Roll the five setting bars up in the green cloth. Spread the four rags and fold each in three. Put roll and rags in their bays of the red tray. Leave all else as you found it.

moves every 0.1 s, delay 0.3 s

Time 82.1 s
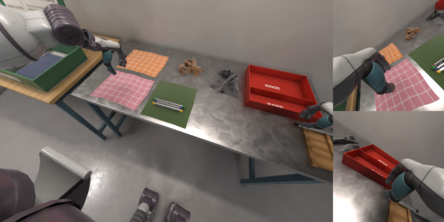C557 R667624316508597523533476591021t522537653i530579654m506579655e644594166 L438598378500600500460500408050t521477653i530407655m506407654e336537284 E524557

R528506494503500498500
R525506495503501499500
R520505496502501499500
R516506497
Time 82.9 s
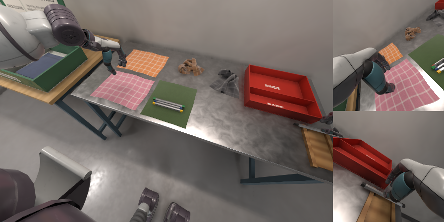C557 R691628311512594532533466588021t522537653i530579654m506579655e645589161 L438598378500600500460500408050t521477653i530407655m506407654e336537284 E524557

R502506500
hold
hold
R500500500
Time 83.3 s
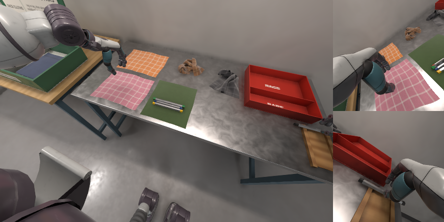C557 R694633311512594532533466588021t522537653i530579654m506579655e645590162 L438598378500600500460500408050t521477653i530407655m506407654e336537284 E524557

R500501500
R500504500
R500508500
R500511500
R500513499
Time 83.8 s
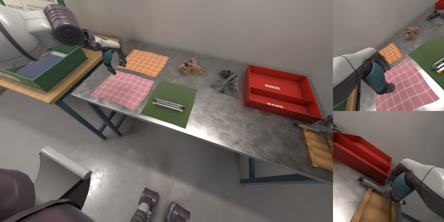C557 R695633311512594532533466588021t522537653i530579654m506579655e645591162 L438598378500600500460500408050t521477653i530407655m506407654e336537284 E524557

R500511499
R500508499
R500504500
hold
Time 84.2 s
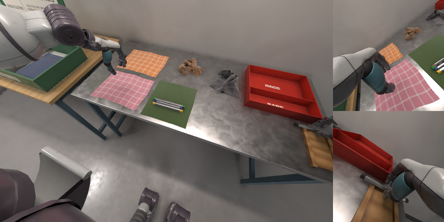C557 R694637311512594532533466588021t522537653i530579654m506579655e644593162 L438598378500600500460500408050t521477653i530407655m506407654e336537284 E524557

Rt500500501i500499500m500497499
Rt500503500i500496500m500494499
hold
Rt500504500i500495500m500495500
Rt500500501i500495500m500496500
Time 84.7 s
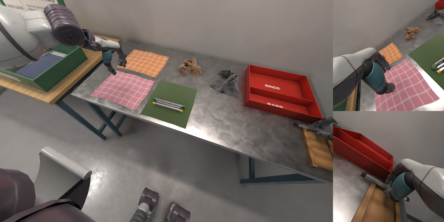C557 R695639310512594532533466588021t522538653i530579654m506579655e643593162 L438598378500600500460500408050t521477653i530407655m506407654e336537284 E524557

Rt500498500i500495500m500501500
Ri500495500
Rt500509498i500496498m500497499
Rt501518495i499491496m500493498
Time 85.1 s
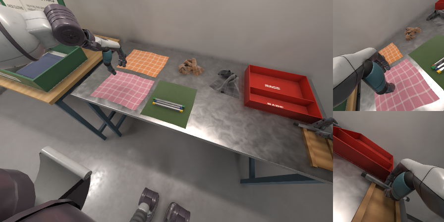C557 R695639310512594532533466588013t522540653i530574655m506573654e643593162 L438598378500600500460500408050t521477653i530407655m506407654e336537284 E524557

Rt502525492i499487494m500491497
Ri499486494
hold
hold
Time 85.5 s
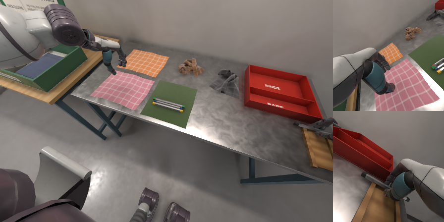C557 R695639310512594532533466588010t521541653i530572654m506572654e643593162 L438599378500600500460500408050t521477653i530407655m506407654e336537284 E524557

R500496500t503521493
R499491500
R499485500
R498482500
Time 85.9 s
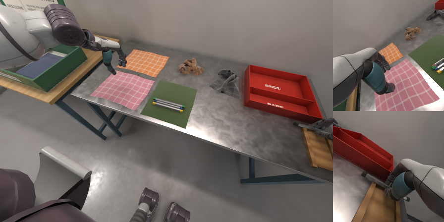C557 R694639310512594532533466588009t521543652i529572654m505572654e643593162 L438598378500600500460500408050t521477653i530407655m506407654e336537284 E524557

R497482499
R496486500
R494491500
R491493501
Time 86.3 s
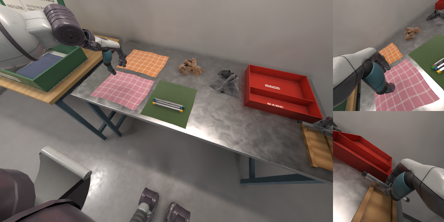C557 R694633310512594532533466588009t521542653i529572654m505572654e644591161 L438598378500600500460500408050t521477653i530407655m506407654e336537284 E524557

R485494502
R480494503
R473494504
R469495505
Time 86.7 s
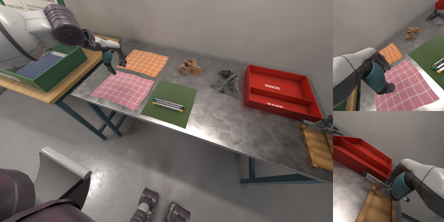C557 R691630310512594532533466588009t521542653i529572654m505572654e645590160 L438598378500600500460500408050t521477653i530407655m506407654e335537284 E524557

R464496506
R461496507t502521493m501491496
R457496508
R455495508
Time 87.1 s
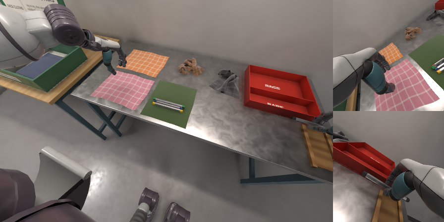C557 R679627312512594532533466588009t521542653i529572654m505572654e643593160 L438598378500600500460500408050t521477653i530407655m506407654e336537284 E524557

R452496509
R450497509
R448498509500500500500
R448497510
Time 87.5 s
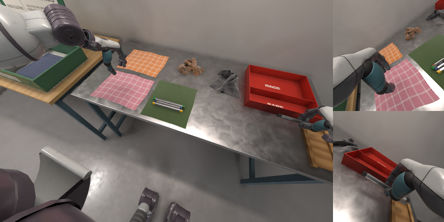C557 R661626315512594532533466588009t521542653i529572654m506572654e638601161 L438598378500600500460500408050t521477653i530407655m506407654e336537284 E524557

R447497510
R447497510
R448498510
R449498510
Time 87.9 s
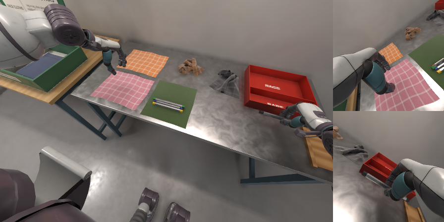C557 R642625319512594532533466588009t521542653i529572654m506572654e632611167 L438598378500600500460500408050t521477653i530407655m506407654e336537284 E524557

R450498510501500501500
R452499510
R455499509500500500500
R457499508
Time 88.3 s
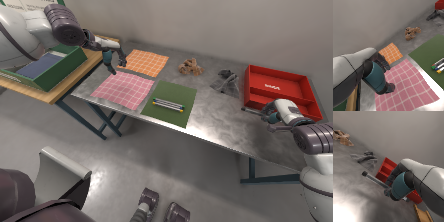C557 R617624323512594532533466588009t521542653i529572654m506572654e625621176 L438598378500600500460500408050t521477653i530407655m506407654e336537284 E524557

R458500508
R459500508
R458501508
R457500509
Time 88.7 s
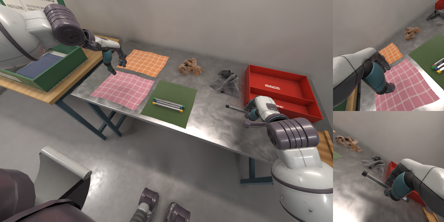C557 R598624327512594532533466588009t521542653i529572654m506572654e616631186 L438598378500600500460500408050t521477653i530407655m506407654e336537284 E524557

R456500509501500500500e475515523
R455501509
R455501509502499500500
R455501509
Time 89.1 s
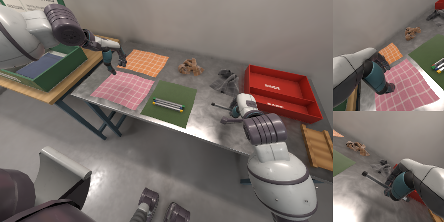C557 R580624331512594532533465588009t521542653i529572654m506572654e606639196 L438598378500600500460500408050t521477653i530407655m506407654e336537284 E524557

R454501509501500500500e469512521
R454501509501500499500e469511521
R455502509502500499500e469510519
R456502509502499500500e469510517
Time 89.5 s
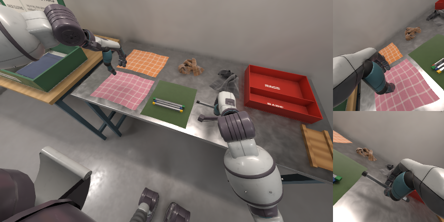C557 R561624334512593534532463587009t521542653i529572654m506572654e593645205 L438599378500600500460500408050t521477653i530407655m506407654e336537284 E524557

R457501509502499500500e470508517
R458501509e473505517
R459502509502500500500e488499522
R461502509502500500500e494496522
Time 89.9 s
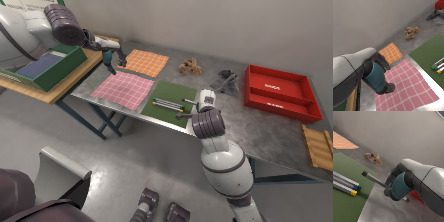C557 R545625338513592536532461587009t521542653i529572654m506572654e580649213 L438599378500600500460500408050t521477653i530407655m506407654e336537284 E524557

R465503508e488499518
R467503507501499500500e480502513
R468503506501499500500e479503510
R471502506502499499500e480501510
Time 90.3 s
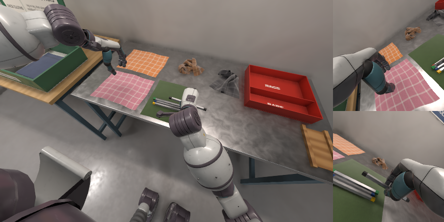C557 R526626342514591539531459585009t521542653i529572654m506572654e573650221 L438599378500600500460500408050t521477653i530407655m506407654e336537284 E524557

R475502507e483501508
R479504506e484501507
R483503505t501521493i500486495m501490495e488500506
R486503504e490500505
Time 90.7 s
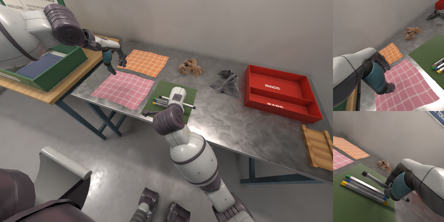C557 R513627345515590541530457585009t521542653i529572654m506572654e565650226 L438598378500600500460500408050t521477653i530407655m506407654e336537284 E524557

R489504504e493500503
R491507504e495500501
R493509504
R494511504
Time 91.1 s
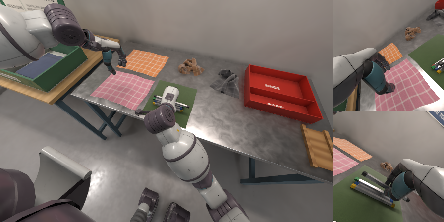C557 R506628347514590541530457585009t521542653i529572654m506572654e559650229 L438598378500600500460500408050t521477653i530407655m506407654e336537284 E524557

R495512504
R496511503501500500500
R497509502
R498507501
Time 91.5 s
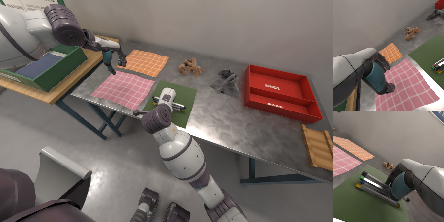C557 R503633349514590541530457585009t521542653i529572654m506572654e557651229 L438599378500600500460500408050t521477653i530407655m506407654e336537284 E524557

R498503501
R499501500
hold
hold
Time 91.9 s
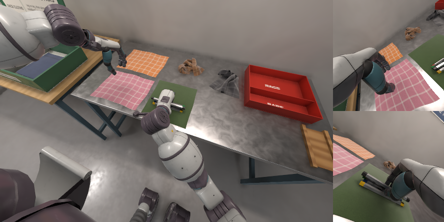C557 R502636349515590542530456585009t521542653i529572654m506572654e556651227 L438599378500600500460500408050t521477653i530407655m506407654e336537284 E524557

R500500500t501511497i500493498m500495498
Rt501500500i500499500m500499500
Rt500499500i500501500m500501500
hold
Rt499500500i500501500m500502500
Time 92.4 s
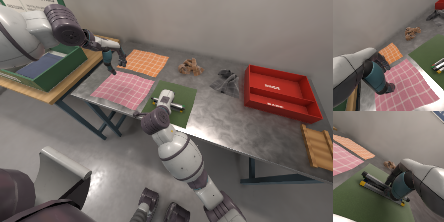C557 R502636349514590542530456585010t522542653i529572654m506572654e556651227 L438599378500600500460500408050t521477653i530407655m506407654e336537284 E524557

Rt500499500i500502500m500502500
Rt500497500i500505500m500505500
Rt500497500
Rm500504500
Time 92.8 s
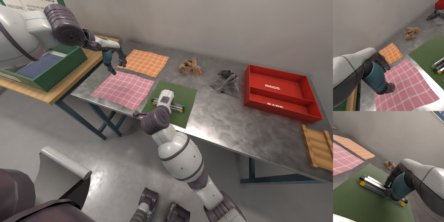C557 R502636349514590542530456585013t521540653i529573654m506573654e556651227 L438599378500600500460500408050t521477653i530407655m506407654e336537284 E524557

hold
Ri500501500
hold
hold
R500495499 L501501499t500497500i500504500m500503500
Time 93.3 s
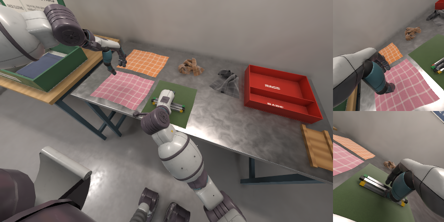C557 R502636349514590542530456585021t521537653i529578654m506579654e556651227 L438599378500600500460500408050t521477653i530407655m506407654e336537284 E524557

R500489498e499498506 L502501497t500495500i500505500m500505500
R500484497e499498508 L503502496i500505500
R500483496e498498507 L504503495t500501500i500501500m499500500
R500485495e497499505 L506503494t501493499i500505499m500502499
R501489494t500498500i500502500m500502500e498499503 L506503493t500499500i500501500m500501500
R503495492498500500500t500494500i500506500m500506500e501500499 L508506490500501500500t500498500i500502500m500501500
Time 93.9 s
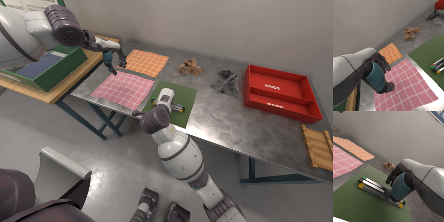C557 R502632349514590542530456585021t521537653i529578654m506579654e556651229 L439599377500600500460500408042t521473653i530411655m506411654e336537284 E524557

R505498490497498500500t500492500i500508500m500508500 L510508487500502500500t500492499i500506499m500503500
R508499488495496501500 L513511482501503499500t500499500i500501500m500501500
R512500486493494501500 L516514477501505499500t500501500i500498500
R515500484491492502500 L519517473501506499500
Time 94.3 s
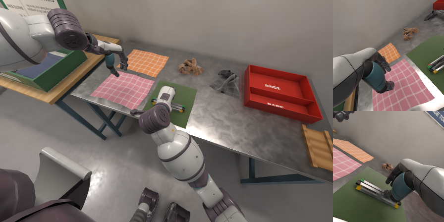C557 R502628346514590541530457585025t521535653i529580654m506581654e556650230 L441601374500600500459500409038t522471653i530413654m506412654e336537284 E524557

R516501482490491502500e520499495 L521519471501507499500
R518501481489491502500e521498496 L523521469502508499500
R518501481489491502500e520497497 L523522468502508499500
R517501481489491502500e519497497 L523523469501508498500
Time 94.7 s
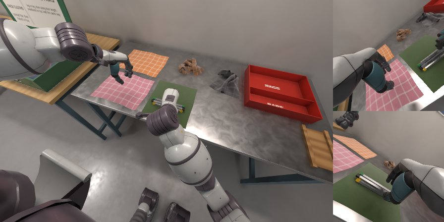C557 R506628340510594534523465591037t521529653i529587654m506587654e561651227 L448606365501600501454502411036t521470653i530414654m506413654e336537284 E524557

R515501482489491502500e519496498 L522522470501508498500
R513501484490491502500e524493502 L520522473501507499500
R512501486492493501500e523493501 L519521476501506499500
R508503488494495501500e514496499 L517520481500504499500
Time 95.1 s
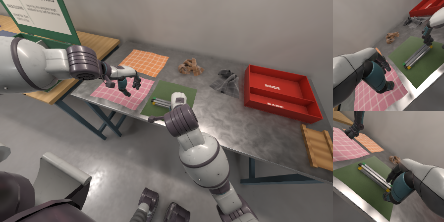C557 R513628331504598520511480597037t521529653i529587654m506587654e569649225 L458615353503600504444505417037t521471653i530413654m506413654e336538286 E524557

R504503491496497501500 L514517485500503499500
R500504493 L511516489
R498506495 L510515493
R498509496499500500500 L509515494
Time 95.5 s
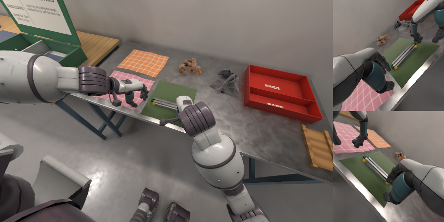C557 R518629325501599510502490599037t521529653i529587654m506587654e578647225 L465623343504600505438507422038t521471653i530413654m506413654e339540291 E524557

R499510496 L507513496
R499508497 L505511497
R499506497 L504508498
R499504499 L502504498
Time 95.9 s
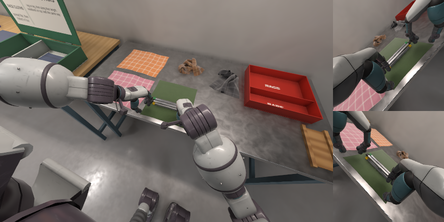C557 R518632322500600507500493600037t521529653i529587654m506587654e578648222 L470631339505600505436507423038t521471653i530413654m506413654e342542297 E524557

hold
R500500500 L500500500
hold
R500501500
